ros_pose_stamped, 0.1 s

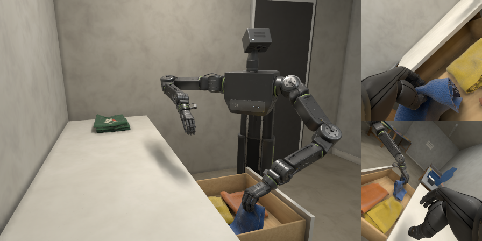R 406 -193 1008, 14 15 -98, 66 72 21, 53, tips 13 7 105, 18 72 105, 3 73 105, -10 73 102, -24 75 92. L 563 163 785, 18 -16 -97, -73 64 -25, 6, tips 9 -33 103, 21 -51 106, 3 -53 106, -11 -49 103, -23 -47 92. Base. Camera 1463 415 1372, -82 -52 -24, -53 85 -2
right_pose: {position: {x: 0.4056, y: -0.1932, z: 1.0079}, orientation: {x: 0.358, y: 0.928, z: 0.097, w: 0.038}}
right_gripper: {position: 0.0530}
right_thumb: {thumb_x: 0.0126, thumb_y: 0.0066, thumb_z: 0.1047}
right_index: {index_x: 0.0177, index_y: 0.0719, index_z: 0.1052}
right_middle: {middle_x: 0.0032, middle_y: 0.0726, middle_z: 0.1052}
right_ring: {ring_x: -0.0104, ring_y: 0.0728, ring_z: 0.1022}
right_little: {little_x: -0.0236, little_y: 0.0754, little_z: 0.0916}
left_pose: {position: {x: 0.5627, y: 0.1632, z: 0.7851}, orientation: {x: -0.409, y: 0.904, z: -0.113, w: 0.051}}
left_gripper: {position: 0.0062}
left_thumb: {thumb_x: 0.0094, thumb_y: -0.0333, thumb_z: 0.1026}
left_index: {index_x: 0.0205, index_y: -0.0514, index_z: 0.1058}
left_middle: {middle_x: 0.0031, middle_y: -0.0528, middle_z: 0.1060}
left_ring: {ring_x: -0.0109, ring_y: -0.0490, ring_z: 0.1035}
left_little: {little_x: -0.0226, little_y: -0.0471, little_z: 0.0919}
base: {forward: 0.0000, left: 0.0000, turn_left: 0.000}

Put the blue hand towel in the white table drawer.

right_pose: {position: {x: 0.4056, y: -0.1933, z: 1.0079}, orientation: {x: 0.358, y: 0.928, z: 0.097, w: 0.038}}
right_gripper: {position: 0.0536}
right_thumb: {thumb_x: 0.0127, thumb_y: 0.0063, thumb_z: 0.1047}
right_index: {index_x: 0.0177, index_y: 0.0717, index_z: 0.1052}
right_middle: {middle_x: 0.0032, middle_y: 0.0727, middle_z: 0.1051}
right_ring: {ring_x: -0.0104, ring_y: 0.0730, ring_z: 0.1022}
right_little: {little_x: -0.0236, little_y: 0.0755, little_z: 0.0918}
left_pose: {position: {x: 0.5438, y: 0.1798, z: 0.7620}, orientation: {x: -0.410, y: 0.908, z: -0.084, w: 0.037}}
left_gripper: {position: 0.0000}
left_thumb: {thumb_x: 0.0182, thumb_y: -0.0683, thumb_z: 0.0805}
left_index: {index_x: 0.0160, index_y: -0.0282, index_z: 0.0947}
left_middle: {middle_x: 0.0035, middle_y: -0.0388, middle_z: 0.0996}
left_ring: {ring_x: -0.0102, ring_y: -0.0405, ring_z: 0.0997}
left_little: {little_x: -0.0230, little_y: -0.0470, little_z: 0.0917}
base: {forward: 0.0000, left: -0.0002, turn_left: 0.000}
